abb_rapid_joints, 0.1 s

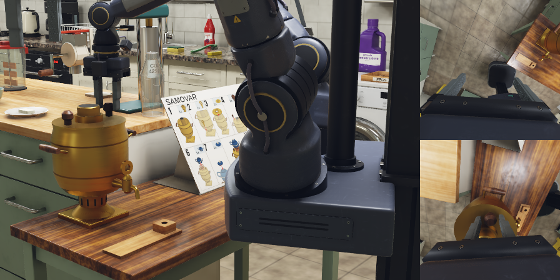R joints 6 43 5 72 -25 66 106, 577 -268 1006, 1 0 -100, -99 13 -1, 40. L joints -9 16 1 78 -20 90 10, 461 244 1214, 0 0 -100, 0 -100 0, 110. Torso joints 576. Base. Camera -104 1183 1289, 26 -94 -23, -96 -27 0
T_ROB_R: MoveAbsJ [5.6,42.7,4.5,71.7,-25.4,66.5,105.5], vmax, fine, tool0;
T_ROB_R: g_MoveTo 39.5;
T_ROB_L: MoveAbsJ [-9.0,15.8,0.7,77.6,-19.9,90.1,10.3], vmax, fine, tool0;
T_ROB_L: g_MoveTo 110.0;
Set_torso [576.4];
Set_base [0.0,0.0,0.0];

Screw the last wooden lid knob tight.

T_ROB_R: MoveAbsJ [9.7,43.1,11.4,71.7,-30.0,67.8,80.7], vmax, fine, tool0;
T_ROB_L: MoveAbsJ [-9.0,15.8,0.7,77.5,-19.9,90.1,10.3], vmax, fine, tool0;
